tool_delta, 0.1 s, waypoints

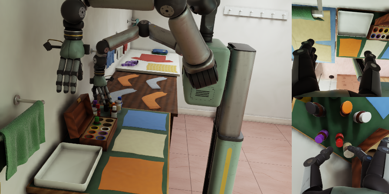R -231 617 1673, -1 100 -1, 64 -1 -77, 37, tips 0 -28 145, 23 101 131, 0 27 147, -23 102 129. L -223 310 990, 0 100 0, 9 0 100, 126, tips 0 76 145, 23 -74 147, 0 -74 147, -23 -74 147. Base. Camera 733, 3 33 94, 100 -8 0

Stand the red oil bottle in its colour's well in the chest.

R500497506500500500499t500500500i500502498m500501499r500500500 L500499500 B500500500
